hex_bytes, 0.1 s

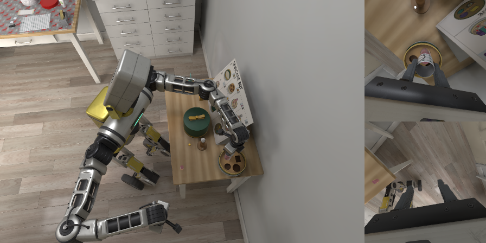R -97 1008 53, 0 100 0, -30 1 -95, 62. L 245 1069 377, 0 100 0, 74 0 68, 40. Base. Camera 1200, -1 89 46, 100 1 0

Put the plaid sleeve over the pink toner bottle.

8008008008008008006F87FD80389E800800800AFE800800800
